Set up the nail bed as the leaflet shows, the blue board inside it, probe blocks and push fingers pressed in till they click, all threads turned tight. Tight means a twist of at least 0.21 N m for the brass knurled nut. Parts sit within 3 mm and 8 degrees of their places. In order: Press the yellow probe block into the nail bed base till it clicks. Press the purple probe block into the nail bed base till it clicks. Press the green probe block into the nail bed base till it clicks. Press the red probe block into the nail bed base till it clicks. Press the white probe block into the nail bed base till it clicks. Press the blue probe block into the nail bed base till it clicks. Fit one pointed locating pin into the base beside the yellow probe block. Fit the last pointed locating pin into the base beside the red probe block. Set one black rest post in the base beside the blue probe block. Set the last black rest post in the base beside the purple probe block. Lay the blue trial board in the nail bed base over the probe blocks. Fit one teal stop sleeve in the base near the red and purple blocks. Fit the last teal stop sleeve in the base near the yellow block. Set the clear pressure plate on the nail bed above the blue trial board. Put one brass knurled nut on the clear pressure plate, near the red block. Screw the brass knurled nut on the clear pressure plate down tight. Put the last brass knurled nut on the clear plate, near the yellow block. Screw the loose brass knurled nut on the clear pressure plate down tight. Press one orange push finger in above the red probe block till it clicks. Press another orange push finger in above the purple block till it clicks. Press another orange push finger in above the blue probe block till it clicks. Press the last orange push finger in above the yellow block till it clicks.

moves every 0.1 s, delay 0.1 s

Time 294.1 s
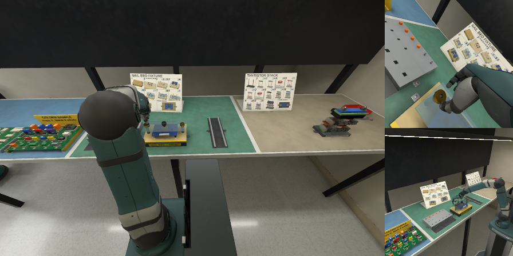C543 R426626403500600500473500596025t508518624i515571625m506544574e458535301 E408543

R488500481t511508500
R505501467t508512499
R516500475500502501500t502505500
R518499497500504500500t498500500
R522501507499505500500t497497500
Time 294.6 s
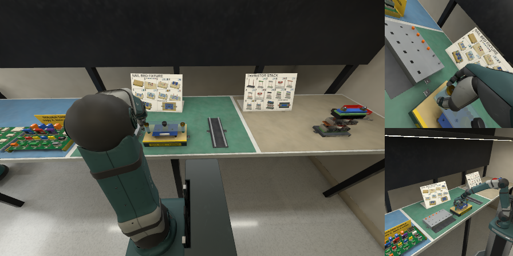C543 R425626394500600501471499596021t519524624i517577626m506544574e460533294 E408543

R527501506499506500500t497498500i498493499
R517500518i498489499
R499500535i500487499
R485502527500498500500i500495500
R481501504500496500500i500501500
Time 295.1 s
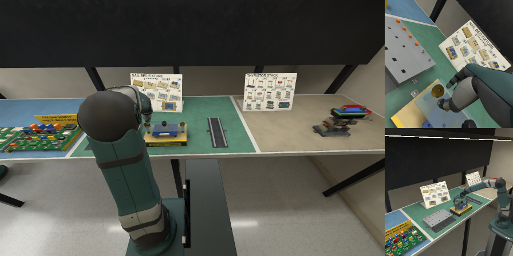C543 R430627404500600499476501597020t515521624i515569625m506544574e460534299 E408543

R478498492501495500500
R477500493501495500500t508504500i500502500
R489501482t510507500
R506500467t507511499
R516499475500502501500t502505499
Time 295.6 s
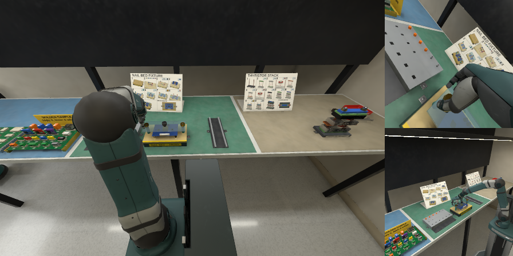C543 R423627398501600500469500595022t516521624i515571625m506544574e458534298 E408543

R518499497500504500500t499500500
R522502507499505500500t498498500
R526501505499506500500i499492499
R516500517i499489499
R498500534i500487499
